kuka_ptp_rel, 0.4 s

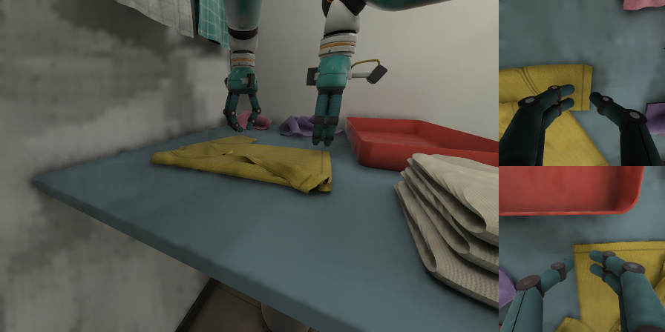R joints 105 29 -67 63 85 -95 -119, 585 -19 41, 1 -1 -100, -100 9 -1, 22, tips 0 -20 145, 12 19 147, -12 19 147. L joints 121 -1 117 46 -100 -87 125, 661 190 42, 1 1 -100, 81 -59 0, 22, tips 0 20 146, 12 -19 146, -12 -19 146. Torso joints 432. Base. Head 17 23. Camera 191 27 123, 88 27 -39, 29 -96 0

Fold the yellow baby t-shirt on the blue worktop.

R: PTP_REL {A1 -1.79, A2 -0.73, A3 -0.60, A4 -0.32, A5 -1.28, A6 1.74, A7 -0.14}
R: GRIP(21.9)
L: PTP_REL {A1 -2.04, A2 -0.59, A3 -0.18, A4 0.09, A5 1.12, A6 1.78, A7 -0.17}
L: GRIP(22.4)
